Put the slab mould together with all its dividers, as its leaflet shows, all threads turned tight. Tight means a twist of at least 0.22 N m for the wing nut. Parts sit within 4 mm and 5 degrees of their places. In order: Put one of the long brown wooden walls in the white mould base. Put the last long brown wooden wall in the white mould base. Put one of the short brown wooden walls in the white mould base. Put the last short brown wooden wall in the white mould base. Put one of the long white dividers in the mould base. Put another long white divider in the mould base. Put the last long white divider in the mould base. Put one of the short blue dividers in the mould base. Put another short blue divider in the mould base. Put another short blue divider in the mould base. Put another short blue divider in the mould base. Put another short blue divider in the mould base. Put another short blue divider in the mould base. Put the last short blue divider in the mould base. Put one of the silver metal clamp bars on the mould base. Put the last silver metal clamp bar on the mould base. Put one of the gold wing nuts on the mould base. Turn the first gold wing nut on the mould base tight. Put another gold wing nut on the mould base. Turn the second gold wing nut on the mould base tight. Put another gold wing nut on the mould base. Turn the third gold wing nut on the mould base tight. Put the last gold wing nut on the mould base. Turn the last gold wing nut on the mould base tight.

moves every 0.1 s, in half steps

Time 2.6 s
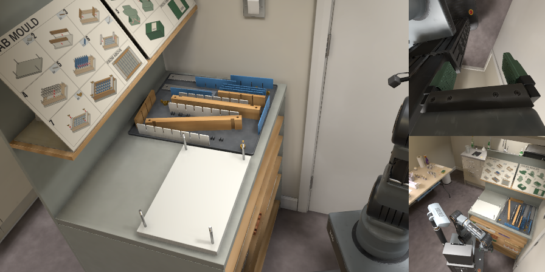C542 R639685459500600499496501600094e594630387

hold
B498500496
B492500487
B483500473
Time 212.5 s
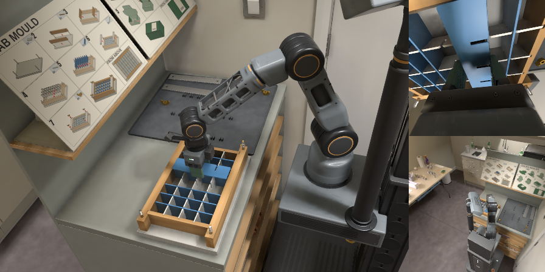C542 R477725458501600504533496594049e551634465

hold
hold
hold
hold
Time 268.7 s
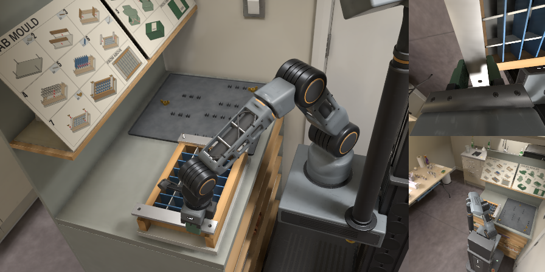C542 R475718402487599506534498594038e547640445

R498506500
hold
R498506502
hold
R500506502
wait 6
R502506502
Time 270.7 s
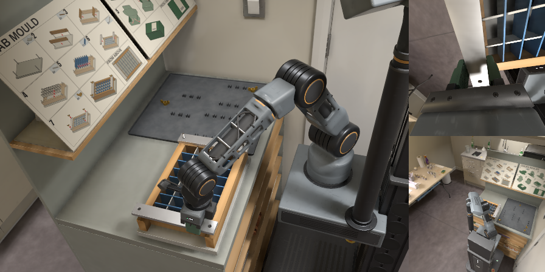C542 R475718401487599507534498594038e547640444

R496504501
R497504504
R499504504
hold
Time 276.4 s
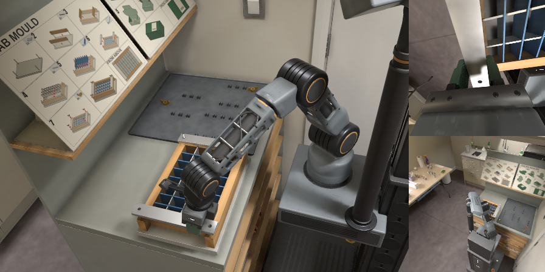C542 R475718401484598508534498594038e548640444

R496506499
R496506501
R495506503
R497506506
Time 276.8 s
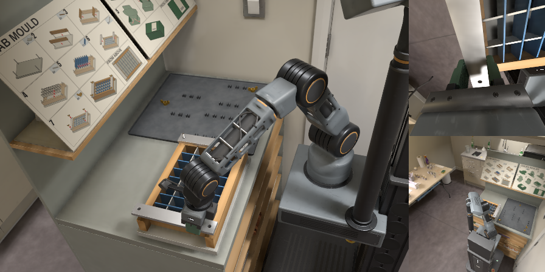C542 R475718402484598507534498594038e548640444

R500506502
R502506500
hold
hold
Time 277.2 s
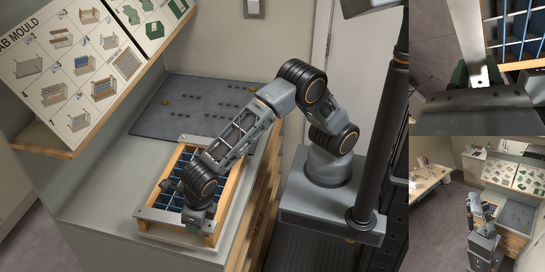C542 R475718402485599507534498594038e548640445

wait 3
R502492500
R502484500
R500484500
R500492500
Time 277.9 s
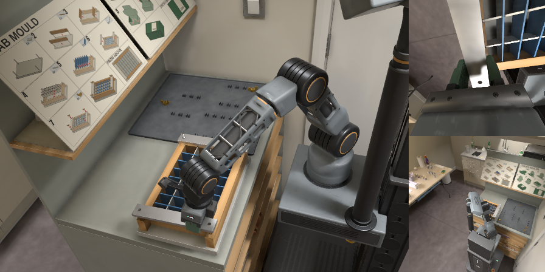C542 R475716402485599507534498594038e548639445

hold
hold
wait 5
R502500498501500504500
R502502498
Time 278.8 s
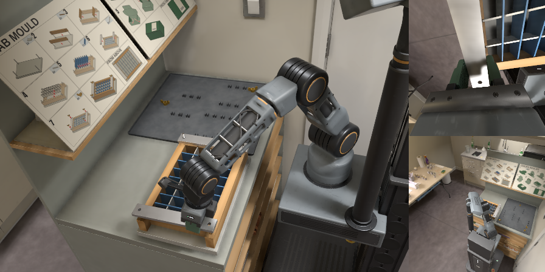C542 R475716402484598508534498594038e549639445

R502510498501498504500
R502516500
R502512500
hold
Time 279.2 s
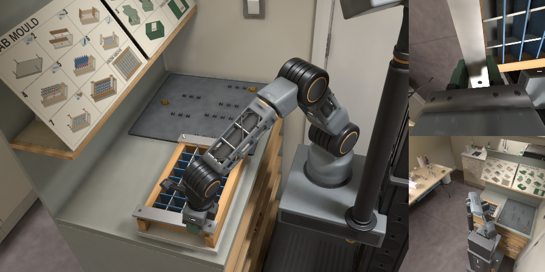C542 R475718402482598508534498594038e549639445

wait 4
R502506500
hold
R504506499
hold
R503506496
hold
R501506496500500500500
R498506498
hold
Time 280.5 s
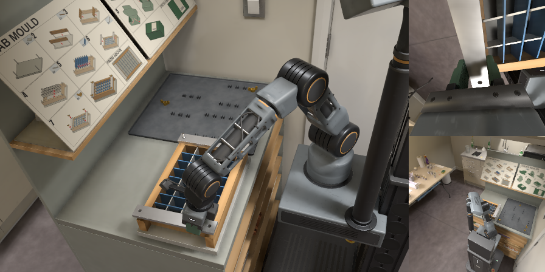C542 R475718402482598508534498594038e548640444

R500506500
R500506502
R502506500
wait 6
R502506502
R504506503
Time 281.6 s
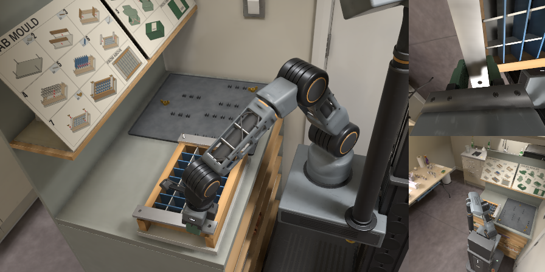C542 R475718402482598508534499594038e548639445

R506506503
R506506501
R505506497
hold
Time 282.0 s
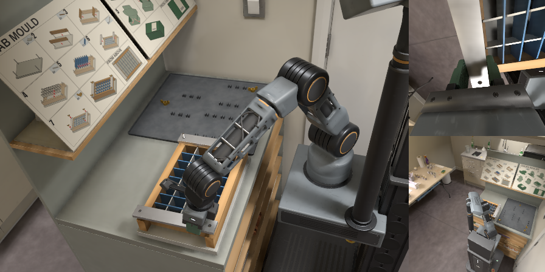C542 R475718402482598508534499594038e549639445

R503506494
R499506496
hold
R498506500
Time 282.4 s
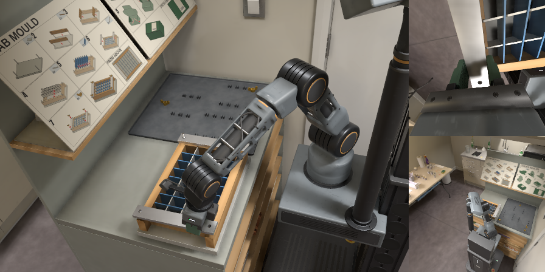C542 R475718402482598508534498594038e548640444

R498506502
R499506504
R502504502
R502504500
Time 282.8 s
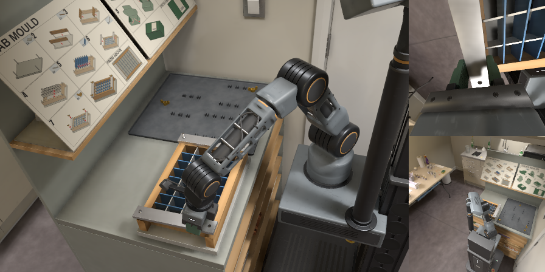C542 R475718402482598508534499594038e548640445

R502504498
hold
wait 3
R502494500
R502484500
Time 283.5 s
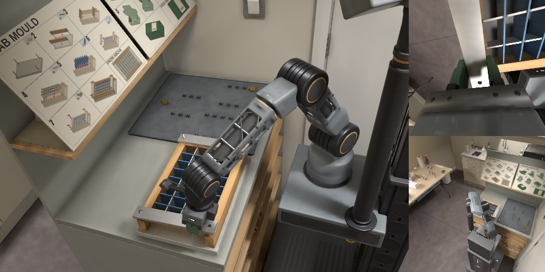C542 R475718402482598508534498594038e548639445

R502484498
hold
hold
hold
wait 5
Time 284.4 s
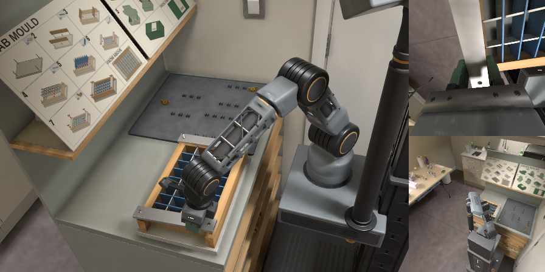C542 R474717402482598508534498594038e549639445

R504502501499498504500
R506506503501496508500
R504504503
hold
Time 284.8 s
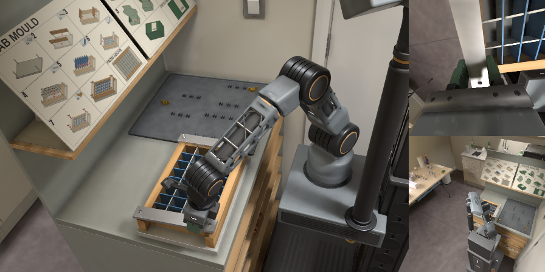C542 R475718402479597508533499594038e550639445

R502500498500500502500
R502504498501500504500
R502504498501500506500
R502504498
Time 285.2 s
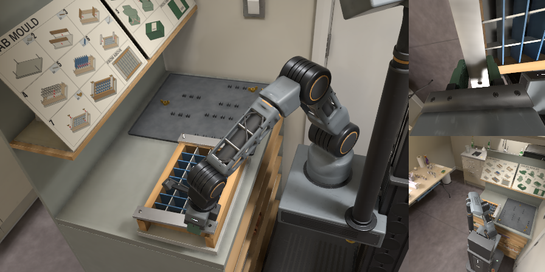C542 R475719402477597509533499594038e550639445

hold
hold
hold
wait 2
R502502500501498504500
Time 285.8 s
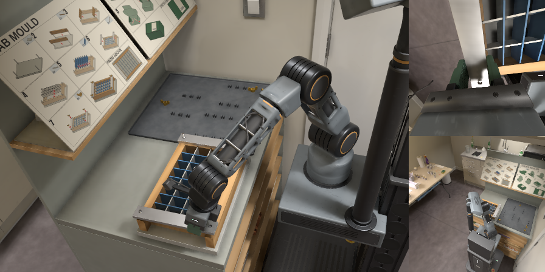C542 R475719402476597509533499594038e550638445

R500506500503498506500
R500508500501500506500
R500510500501500504500
R500508500
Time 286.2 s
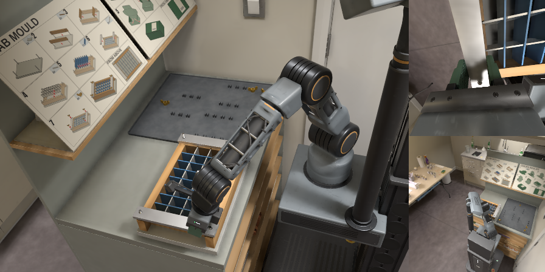C542 R475721402472596510533499594038e551639445

R500508500
R500510500
R500512500
R500516502
R500520502
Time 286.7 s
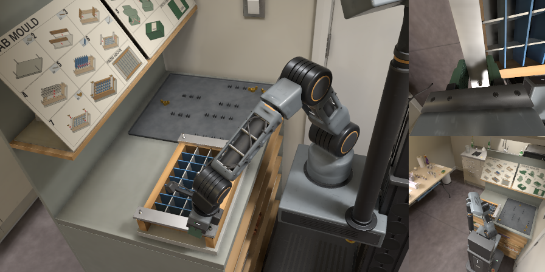C542 R475722402472595510533500594038e550639444

hold
hold
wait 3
R502508502
R502498502
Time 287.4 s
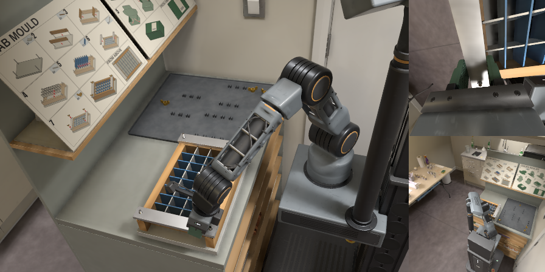C542 R475722402471595511533500594038e550639444

R502496502
hold
R500498500
R500502500
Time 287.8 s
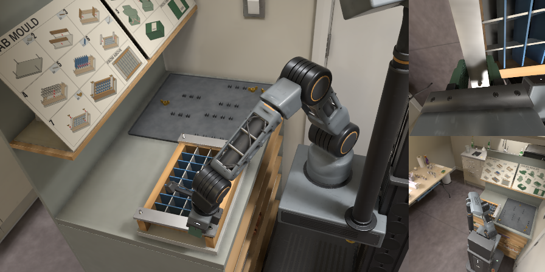C542 R475722402473596510533499594038e550639444

R500502500
R500502500
hold
hold
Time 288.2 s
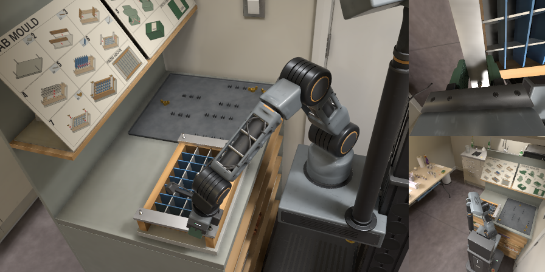C542 R475723402472596511533499594038e550639444

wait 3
R500504500
R500510500
R500510500
R500506500
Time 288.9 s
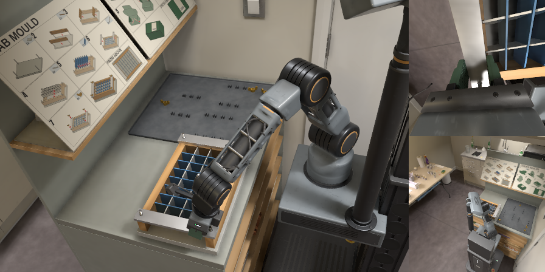C542 R475724402472596511533499594038e550639444

R500508500
R500508500500500502500
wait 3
R500498500
hold
hold
R500500500
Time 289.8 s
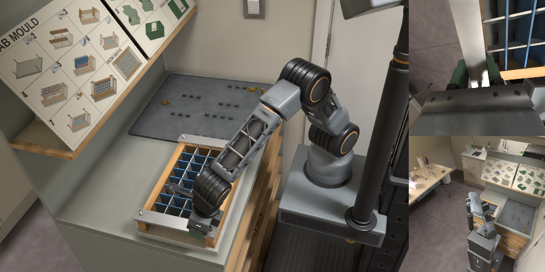C542 R475724402472595510533499594038e550639444

R500502500500500500510
hold
hold
hold
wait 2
